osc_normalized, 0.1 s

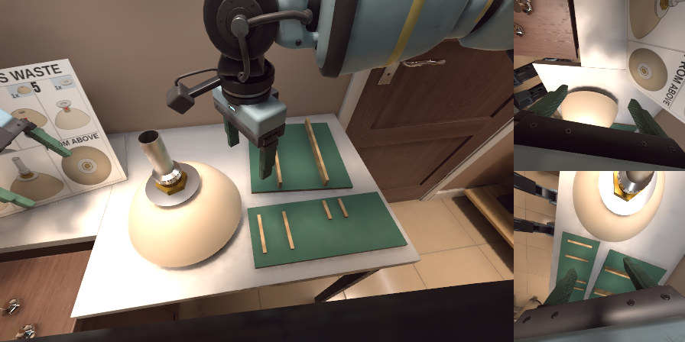R 442 -20 205, 0 1 -100, 85 52 1, 84. L 480 374 149, -3 -37 -93, 99 -13 2, 110. Base. Head -6 52. Camera 186 -8 481, 62 -6 -78, -10 -99 0

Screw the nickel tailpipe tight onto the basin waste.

[-0.033, -0.089, 0.000, -0.006, -0.008, 0.001, -0.53, 0.000, 0.000, 0.000, 0.000, 0.000, 0.000, -1.00, 0.000, 0.000, 0.000, 0.000, 0.000]
